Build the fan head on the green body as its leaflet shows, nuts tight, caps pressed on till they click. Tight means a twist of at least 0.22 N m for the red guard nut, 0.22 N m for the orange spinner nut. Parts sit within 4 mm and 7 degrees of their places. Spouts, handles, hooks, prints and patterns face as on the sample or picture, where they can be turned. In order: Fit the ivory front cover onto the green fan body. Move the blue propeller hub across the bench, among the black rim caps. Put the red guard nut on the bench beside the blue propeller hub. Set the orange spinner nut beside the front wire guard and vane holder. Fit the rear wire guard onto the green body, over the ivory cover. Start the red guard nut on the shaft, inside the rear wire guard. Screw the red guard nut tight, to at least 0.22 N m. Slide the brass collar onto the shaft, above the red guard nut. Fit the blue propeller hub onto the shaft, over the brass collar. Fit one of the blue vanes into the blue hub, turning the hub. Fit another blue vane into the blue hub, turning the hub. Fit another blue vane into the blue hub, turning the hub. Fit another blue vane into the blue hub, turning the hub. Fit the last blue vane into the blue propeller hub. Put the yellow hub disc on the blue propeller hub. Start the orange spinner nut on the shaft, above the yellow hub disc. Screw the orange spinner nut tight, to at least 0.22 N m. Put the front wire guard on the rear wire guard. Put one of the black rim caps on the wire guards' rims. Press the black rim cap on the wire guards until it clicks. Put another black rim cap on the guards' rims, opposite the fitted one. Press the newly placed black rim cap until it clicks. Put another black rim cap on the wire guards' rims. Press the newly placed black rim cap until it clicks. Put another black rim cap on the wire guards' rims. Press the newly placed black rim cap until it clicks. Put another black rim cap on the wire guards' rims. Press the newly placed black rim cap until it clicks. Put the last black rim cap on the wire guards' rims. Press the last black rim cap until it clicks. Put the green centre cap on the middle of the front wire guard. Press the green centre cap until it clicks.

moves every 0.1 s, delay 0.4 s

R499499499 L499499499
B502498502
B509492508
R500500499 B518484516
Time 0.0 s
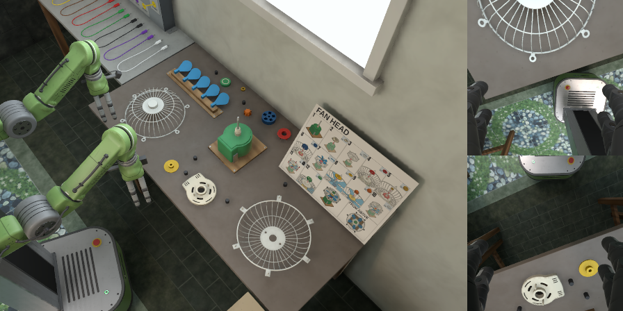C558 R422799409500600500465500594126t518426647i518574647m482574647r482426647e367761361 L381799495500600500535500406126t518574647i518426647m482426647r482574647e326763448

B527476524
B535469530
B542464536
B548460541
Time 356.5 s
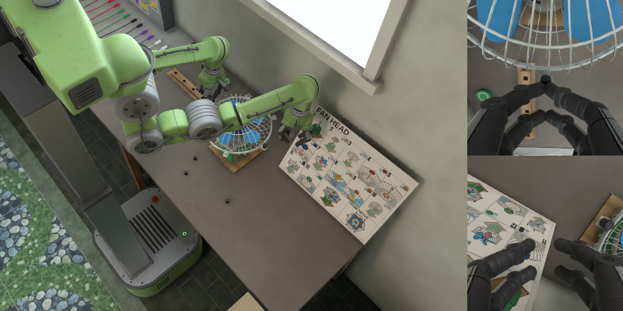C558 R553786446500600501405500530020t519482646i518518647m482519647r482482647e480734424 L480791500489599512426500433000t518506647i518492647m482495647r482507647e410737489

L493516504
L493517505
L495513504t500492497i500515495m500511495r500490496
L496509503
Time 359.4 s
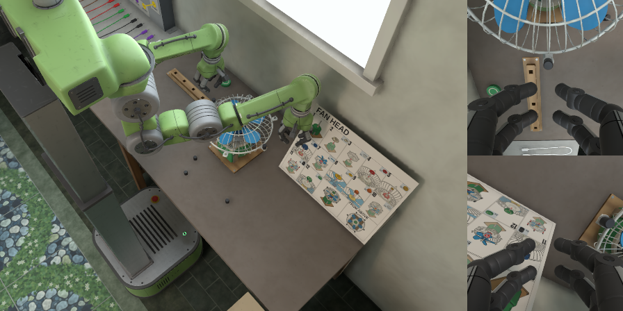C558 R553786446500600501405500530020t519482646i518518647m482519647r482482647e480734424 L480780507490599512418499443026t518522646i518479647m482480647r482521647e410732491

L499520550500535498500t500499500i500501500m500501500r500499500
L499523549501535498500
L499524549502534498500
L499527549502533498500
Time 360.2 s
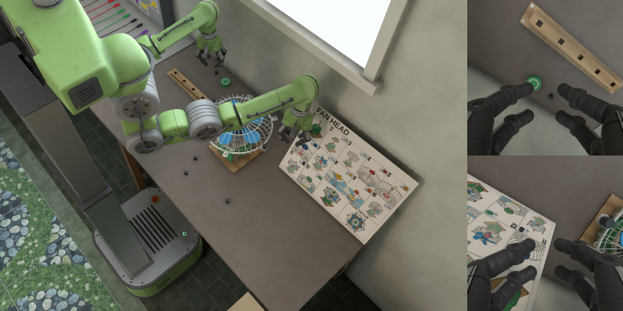C558 R553786446500600501405500530020t519482646i518518647m482519647r482482647e480734424 L481795548505599512406501534027t518521646i518479647m482479647r482521647e410748506

L503545534503518498500
L504543523502512498500
L504533512e506506508
L502520503
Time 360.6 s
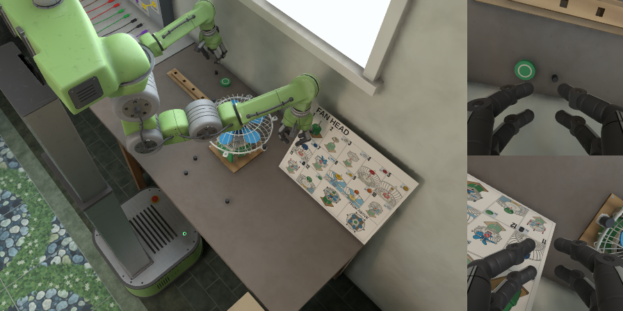C558 R553786446500600501405500530020t519482646i518518647m482519647r482482647e480734424 L482809567512599512427501568027t518521646i518479647m482479647r482521647e412752514

L500508499
L500500499
L499500499501500500500
hold
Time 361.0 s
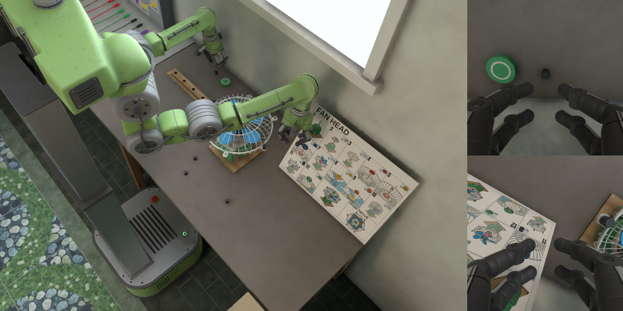C558 R553786446500600501405500530020t519482646i518518647m482519647r482482647e480735424 L484824574514598511434501575027t518521646i518479647m482479647r482521647e415754518

hold
L500508501
L501517502
L501523502
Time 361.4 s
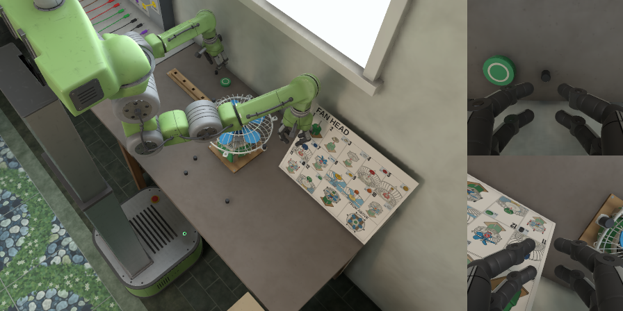C558 R553786446500600501405500530020t519482646i518518647m482519647r482482647e480735424 L484824574514598513434500575027t518521646i518479647m482479647r482521647e415754518

L502522502
L501518502
L501512501
L499506500
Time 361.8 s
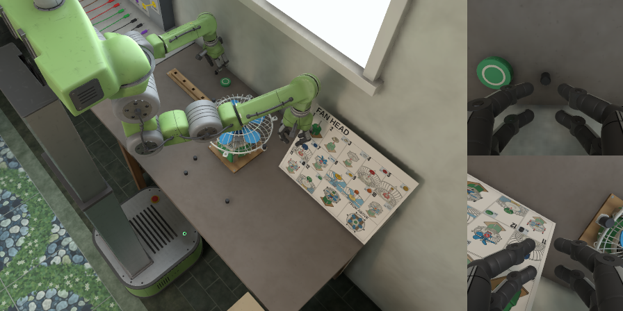C558 R553786446500600501405500530020t519482646i518518647m482519647r482482647e480735424 L485830574514598512434500575027t518521646i518479647m482479647r482521647e416754519

hold
hold
hold
hold
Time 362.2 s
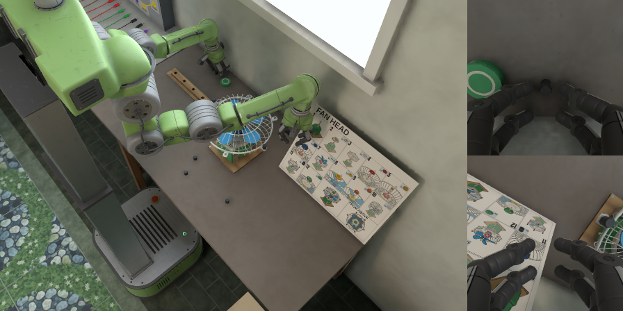C558 R553786446500600501405500530020t519482646i518518647m482519647r482482647e480735424 L486836575514598512434500575027t518521646i518479647m482479647r482521647e418753521

hold
L500499499
hold
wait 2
L498499500t500495500i500505500m500506500r500494500
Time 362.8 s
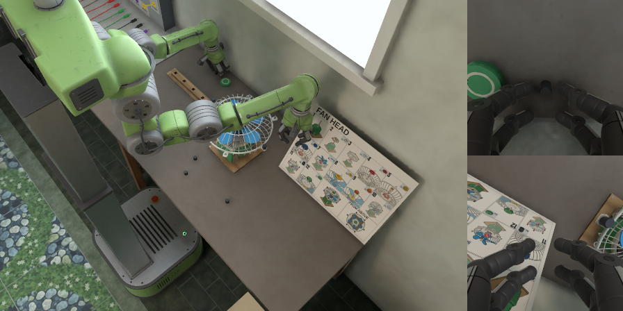C558 R553786446500600501405500530020t519482646i518518647m482519647r482482647e480735424 L486836575514598513434500575027t518521646i518479647m482479647r482521647e418753521

Lt500489500i500511500r500490500
Li500505500m500506500r500495500
Lt500495500i500505500m500506500r500495500
Lt500498499i500505498m500504498r500496498
Lt500494496i500513494m500510495r500489495
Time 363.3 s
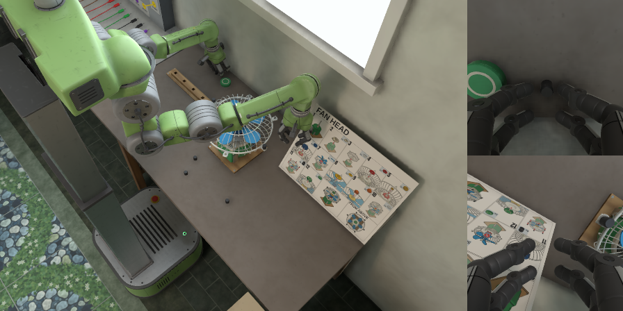C558 R553786446500600501405500530020t519482646i518518647m482519647r482482647e480735424 L486836575514598513434500575021t518518646i518481647m482482647r482518647e418753521

Lt500488494i500520491m500516492r500483492
Lt500487494i500520491m500515493r500485493
Li500519492
Lt500487494
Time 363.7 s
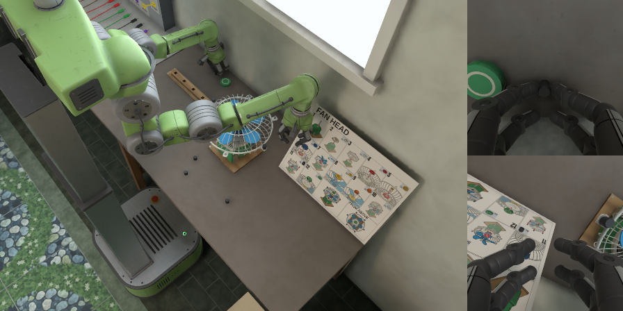C558 R553786446500600501405500530020t519482646i518518647m482519647r482482647e480735424 L486836575514598513434500575012t518513647i518486647m482489646r482511646e418753521

Lm500511495
hold
hold
L498494499
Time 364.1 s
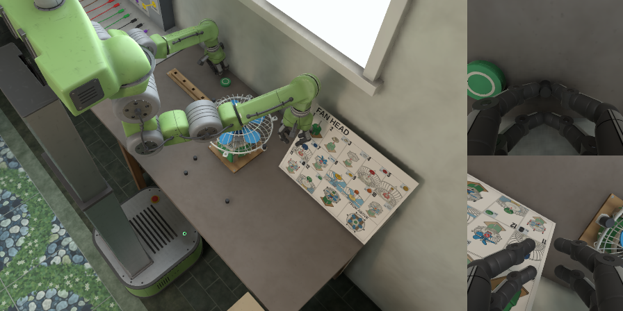C558 R553786446500600501405500530020t519482646i518518647m482519647r482482647e480735424 L486836575514598513434500575009t518513646i518487646m482494643r482505643e418753521

L498488498
L498477494
L498468489500499500500
L504457478500496500500
L510450468499494501500
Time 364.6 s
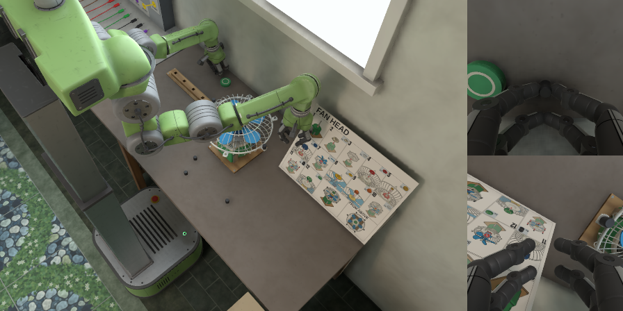C558 R553786446500600501405500530020t519482646i518518647m482519647r482482647e480735424 L486835575514598513434500575009t518513646i518487646m482494643r482505643e417754520

L517449459499492501500
L521452455500490500500
L524456452500489500500
L526458451499488500500
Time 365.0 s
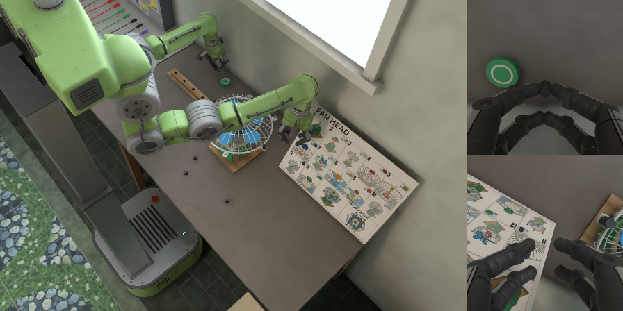C558 R553786446500600501405500530020t519482646i518518647m482519647r482482647e480735424 L487821569514598513432500573009t518513646i518487646m482494643r482505643e415754514

L527461449499488501500
L527462448500488501500
L528464447500487500500
L528468447500487499500
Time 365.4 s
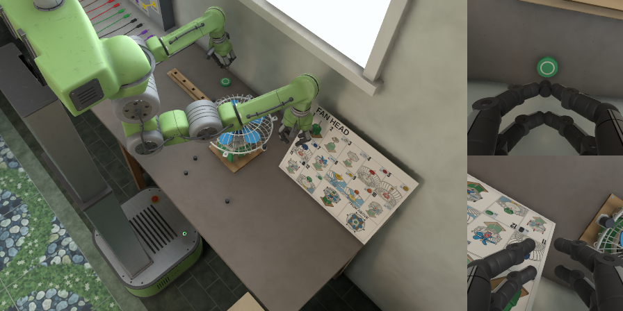C558 R553786446500600501405500530020t519482646i518518647m482519647r482482647e480735424 L495802550512598516422500563009t518513646i518487646m482494643r482505643e419749507

L529473447500487499500
L527481449500488500500
L522496458499491500500
L515511470499494499500
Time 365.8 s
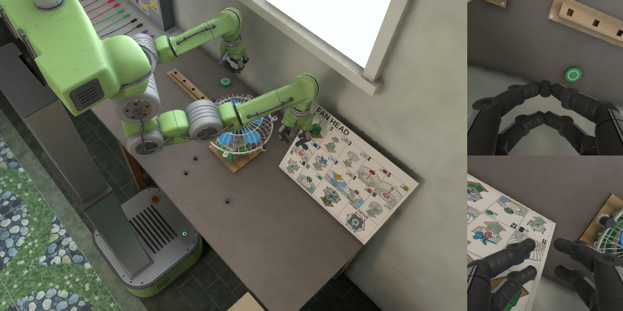C558 R553786446500600501405500530020t519482646i518518647m482519647r482482647e480735424 L507787529509598518412500548009t518513646i518487646m482494643r482505643e429739499

L507520484500497499500
L502520494
L499513499
hold
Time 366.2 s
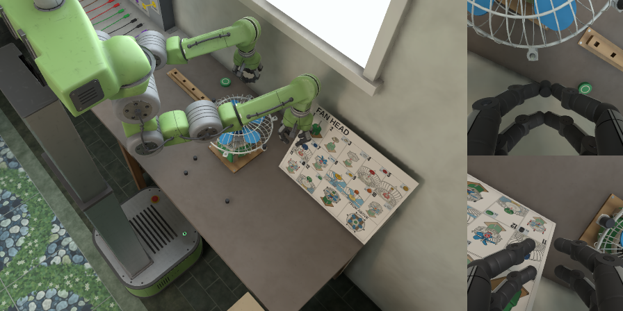C558 R553786446500600501405500530020t519482646i518518647m482519647r482482647e480735424 L518782510506598519406499534009t518513646i518487646m482494643r482505643e437731491

hold
hold
hold
L498501501499500500500
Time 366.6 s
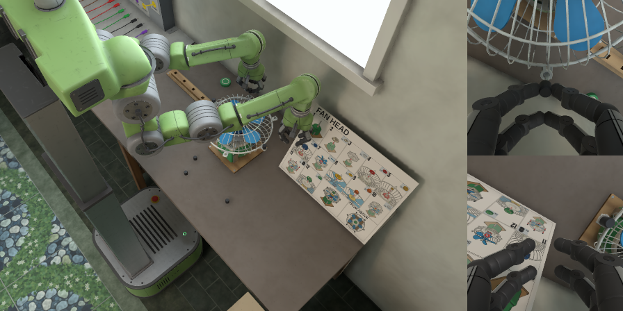C558 R553786446500600501405500530020t519482646i518518647m482519647r482482647e480735424 L519789507506598520405500532009t518513646i518487646m482494643r482505643e438733491

L498504501
L497505501
L497505500499500500500
L497504500
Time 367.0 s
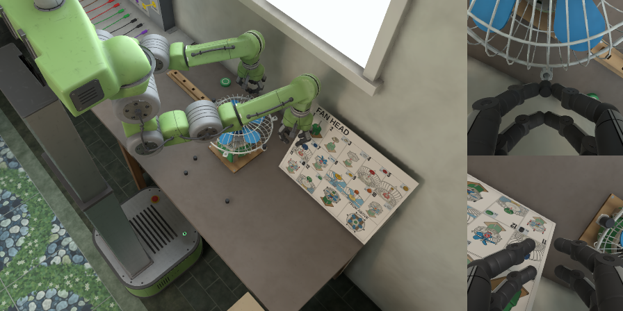C558 R553786446500600501405500530020t519482646i518518647m482519647r482482647e480735424 L519789507507598519405500532009t518513646i518487646m482494643r482505643e438733491

L498504500
L498504500
L499505500
L498505500
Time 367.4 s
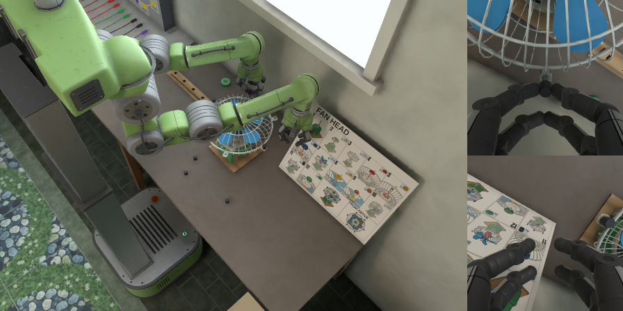C558 R553786446500600501405500530020t519482646i518518647m482519647r482482647e480735424 L519791507506598518405500532009t518513646i518487646m482494643r482505643e437734491

L498505500
hold
hold
hold
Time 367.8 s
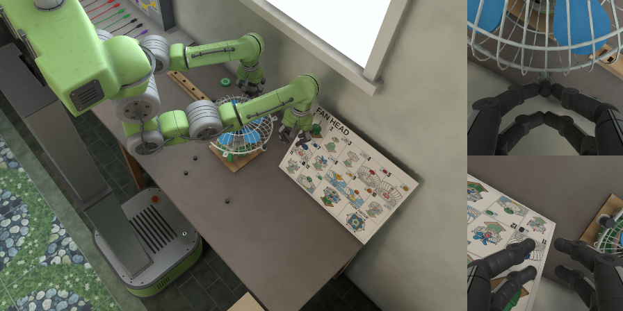C558 R553786446500600501405500530020t519482646i518518647m482519647r482482647e480735424 L519793507506598518405500532009t518513646i518487646m482494643r482505643e437735491

hold
hold
hold
hold
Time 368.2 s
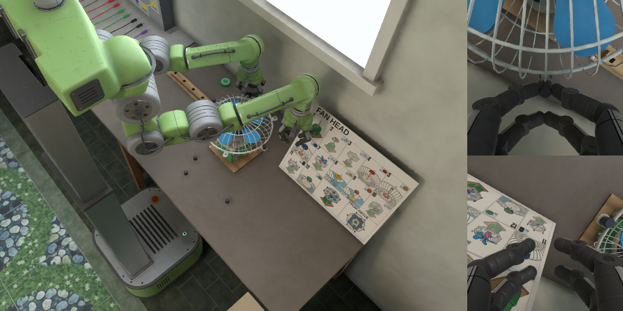C558 R553786446500600501405500530020t519482646i518518647m482519647r482482647e480735424 L519795507506598518405500532009t518513646i518487646m482494643r482505643e437735491

hold
Lt500493498i500509497m500506498r500494498
Lt499500500i500501500m500501500r500499500
Lt500501500i500499500m500499500r500501500
L498499500t500501499i500499499m500499499r500501499
Lt501502499i500498499m500498499r500502499
Lt500503500i500498500m500497500r500503500
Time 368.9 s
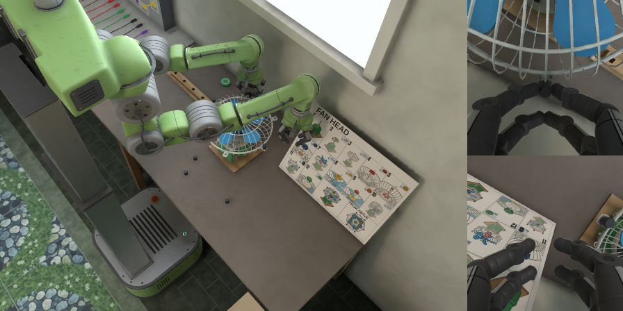C558 R553786446500600501405500530020t519482646i518518647m482519647r482482647e480735424 L519795507506598518405500532011t518513646i518487646m482493644r482506644e437735491

L498499500i500498500
Lm500495502r500506502
L498496500i500498500m500494502r500507502
L498491500t500501500m500494502r500507502
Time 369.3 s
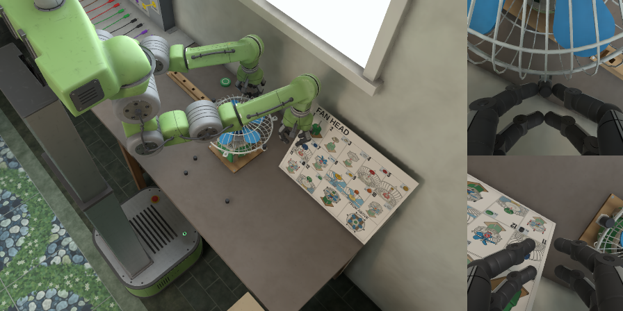C558 R553786446500600501405500530020t519482646i518518647m482519647r482482647e480735424 L519795507506598518405500532016t518516646i518484646m482491643r482508643e437735491

L498488500i500499501r500505502
L498489500m500497501
L498492500r500502501
hold
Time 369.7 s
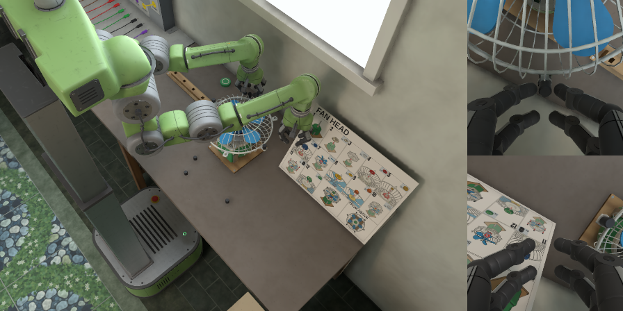C558 R553786446500600501405500530020t519482646i518518647m482519647r482482647e480735424 L519793507506598518405500532019t518518646i518482646m482485645r482515645e437735491

hold
hold
Lt500496501i500506500m500504501r500495500
hold
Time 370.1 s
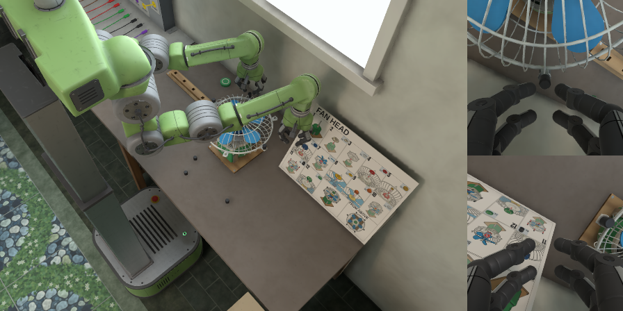C558 R553786446500600501405500530020t519482646i518518647m482519647r482482647e480735424 L519790507506598518405500532021t518518646i518482647m482482646r482518647e437734491

Lt500495500i500506500m500505500r500495500
Lt500494500i500506500m500506500r500495500
Lt501494500i500506500m500506500r500495500
Lt501495500i500506500m500506500r500495500
Lt500494500i500505500m500506500r500494500
Lt500499499i500502499m500502499r500498499
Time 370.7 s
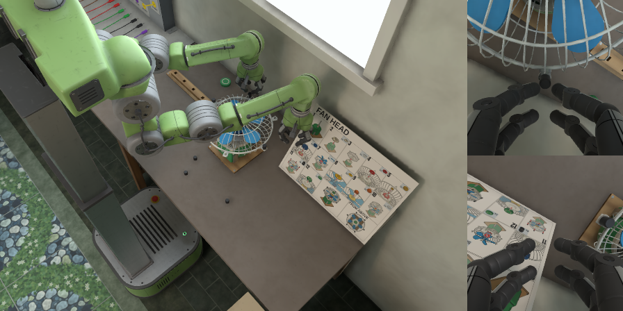C558 R553786446500600501405500530020t519482646i518518647m482519647r482482647e480735424 L519790507506598518405500532010t518513647i518488647m482486647r482513647e437734491

L499500500t500495498i500508497m500507497r500493497
L499502500t500495498m500507497
L499505501r500494498
L498508502
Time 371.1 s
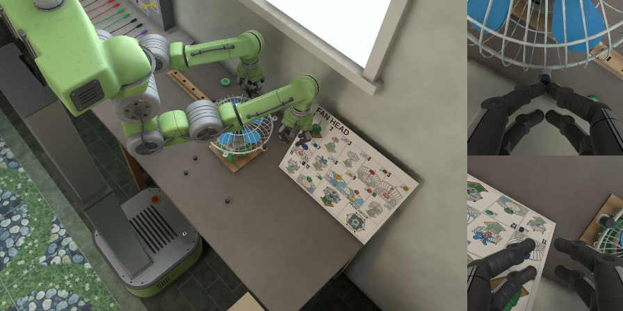C558 R553786446500600501405500530020t519482646i518518647m482519647r482482647e480735424 L519790507506598518405500532000t519507647i518493648m482493647r482507647e437734491

L497512503
L496514504t500493497i500508497m500508497r500493497
L496517504i500509496m500509496r500491496
L496519504
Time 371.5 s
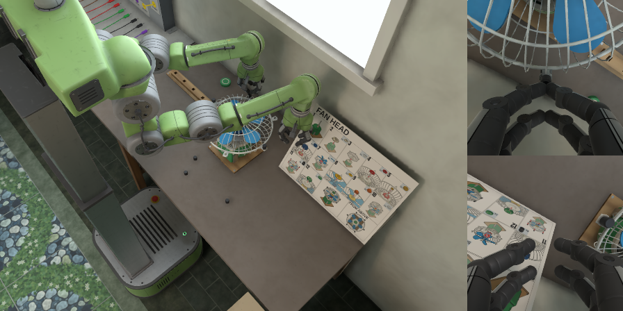C558 R553786446500600501405500530020t519482646i518518647m482519647r482482647e480735424 L519791507507598518405501532000t519507647i518495647m482494647r482506646e438734491

L495520504t500492497m500509496
L495523505t500491497i500509498m500510496r500490496
L496520504t500491497i500511497m500511495r500489495
L496515502501499502500t500490496i500512496m500513494r500488494
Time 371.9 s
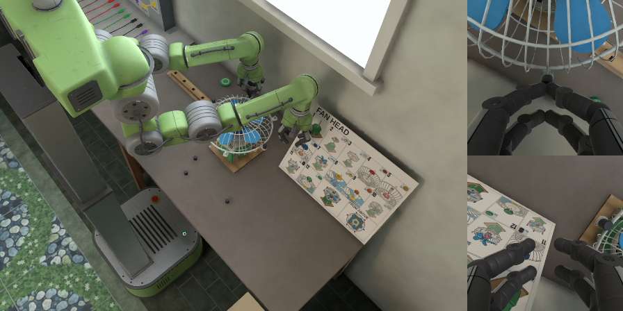C558 R553786445500600501405500530020t519482646i518518647m482519647r482482647e480735424 L519792508508598517405502533000t519508647i518496645m482494647r482506646e438734492

L496509501t500489495i500513495m500514493r500487493
L497503500t500491497i500510498m500510496r500491496
L497499499t500492497i500508498m500509496r500492497
L497496499
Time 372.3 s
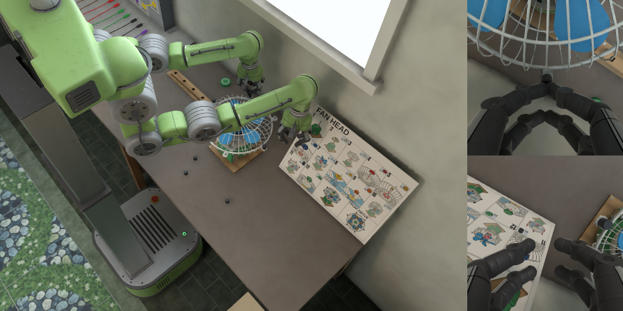C558 R553786445500600501405500530020t519482646i518518647m482519647r482482647e480735424 L519792508507598516405502532000t519507646i518496645m482495647r482506646e438734492

L497495499i500509497r500491496
L497495499t500491496i500511495m500511495r500489495
Lt500490496i500513494m500512494r500488494
Lt500489495i500514493m500514493r500487493
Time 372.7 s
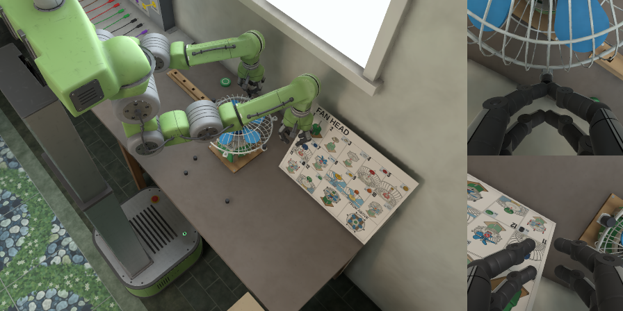C558 R554786446500600501405500530020t519482646i518518647m482519647r482482647e480735424 L519791508506598517405500532000t519507647i518496646m482495647r482506646e438733492

Lr500487494
L499494500t500492496i500511494m500511494r500489495
L498483500t500501498i500500498m500500498r500499498
L493470497500501500500t500512499i500487500m500488500r500512500
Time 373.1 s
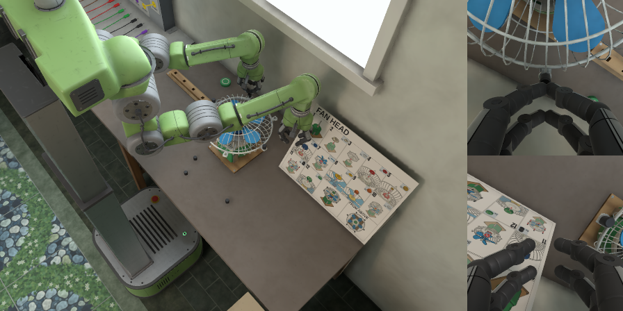C558 R553786446500600501405500530020t519482646i518518647m482519647r482482647e480735424 L519790507506598517405500532000t519506647i518495647m482495647r482506646e438733491

L485462490499502500500t500515500i500483501m500484501r500516501
L474463480499504501500
L461470470499506501500m500493500
L452482463499509502500t500501500r500502500
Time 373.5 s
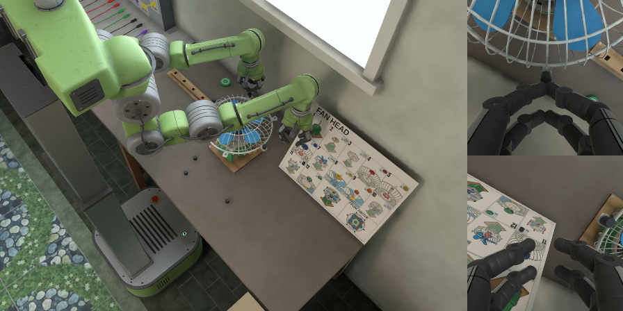C558 R554786446500600501405500530020t519482646i518518647m482519647r482482647e480735424 L519786507506598517405500532000t519508646i518494646m482493646r482507646e437731491

L448493459499511502500t500499500i500500499
L448502458499512503500
L449508458498513503500
L450513458498514503500
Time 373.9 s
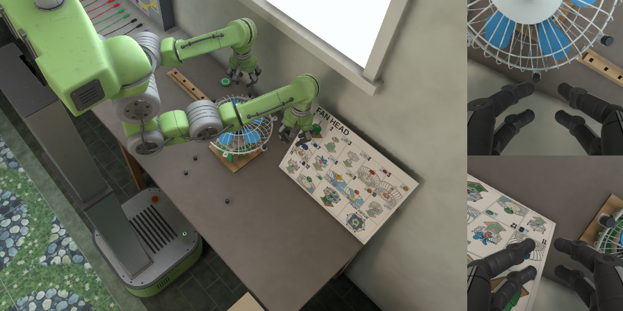C558 R553786446500600501405500530020t519482646i518518647m482519647r482482647e480735424 L507772498508598516408501538027t519522647i518479647m482479647r482521647e425731487

L451517459498515503500
L454522460498516502500i500500501
L456528462498517502500
L460536465498517502500
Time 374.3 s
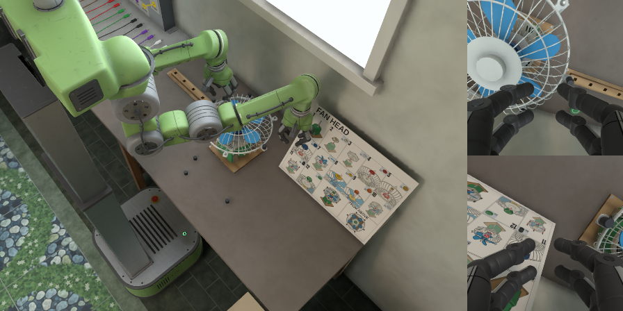C558 R553786446500600501405500530020t519482646i518518647m482519647r482482647e480735424 L487773481508599513416500554026t519521646i518479646m482479646r482521647e406735482

L466545469498516502500
L474554475498514502500
L482560483499512501500
L489561490499509500500
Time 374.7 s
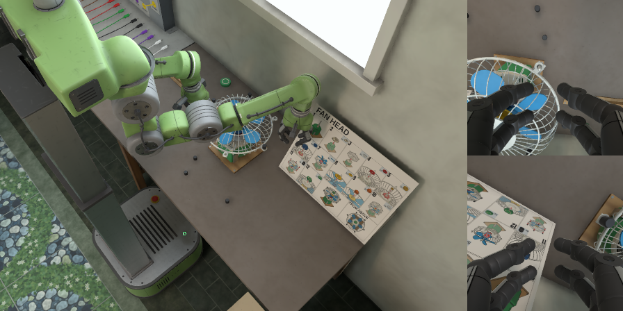C558 R553786446500600501405500530020t519482646i518518647m482519647r482482647e480735424 L469782465509599509430500572026t519521646i518479647m482479646r482521647e391742482

L495559495499505500500
L499549499
L500534501500501499500
L500519501
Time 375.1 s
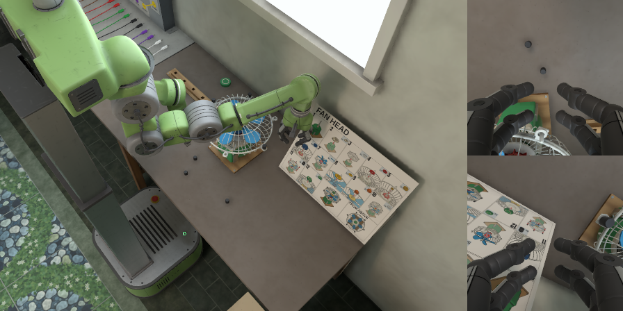C558 R553786446500600501405500530020t519482646i518518647m482519647r482482647e480735424 L460805456509599506445499584026t519521646i518479647m482479646r482521647e384752483

hold
L499502500
hold
hold
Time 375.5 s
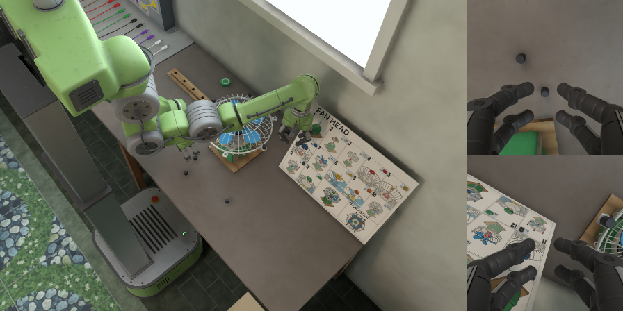C558 R553786446500600501405500530020t519482646i518518647m482519647r482482647e480735424 L460823455509599506448500586026t519521646i518479647m482479646r482521647e384757483

hold
hold
L499500501
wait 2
L499499500
hold
L499501500
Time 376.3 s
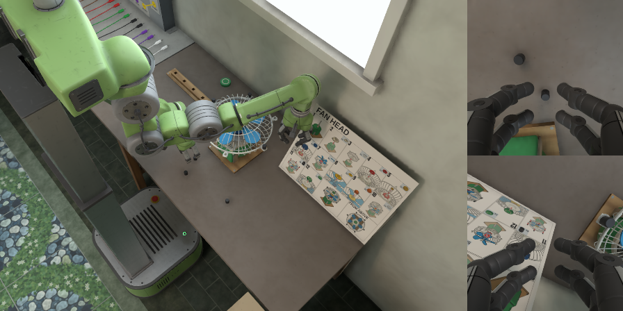C558 R553786446500600501405500530020t519482646i518518647m482519647r482482647e480735424 L460824455509599506448500585026t519521646i518479647m482479646r482521647e384757483

L500509500
L500517501499500501500
L500522501
L500523501
L500519501
L500513501
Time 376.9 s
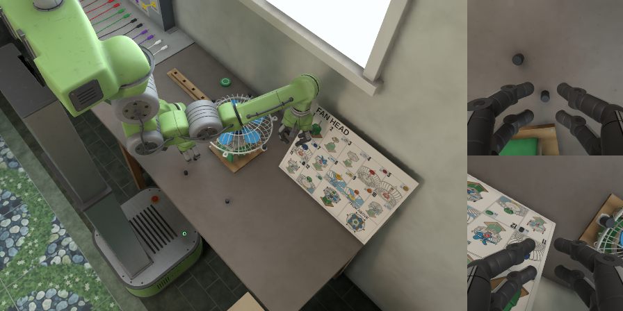C558 R553786446500600501405500530020t519482646i518518647m482519647r482482647e480735424 L460828455509599505448500586026t519521646i518479647m482479646r482521647e384758483

L499506501
hold
L499499500
hold
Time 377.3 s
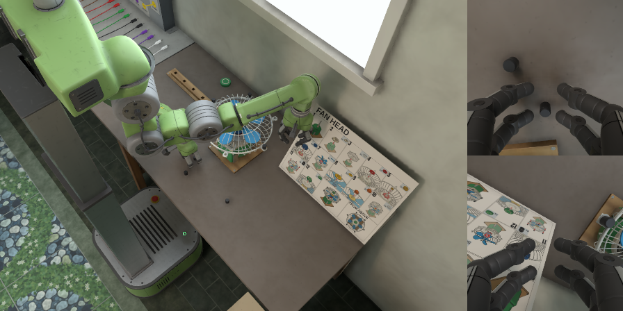C558 R553786446500600501405500530020t519482646i518518647m482519647r482482647e480735424 L461836456508600505448500586026t519521646i518479647m482479646r482521647e386760483

Lt500498500i500504500m500502500r500497500
L499500500t500492500i500506500m500508500r500491500
Lt500490500i500506500m500510500r500490500
Lt500495500i500506500m500505500r500494500
Lt500497500i500505500m500505500r500496500
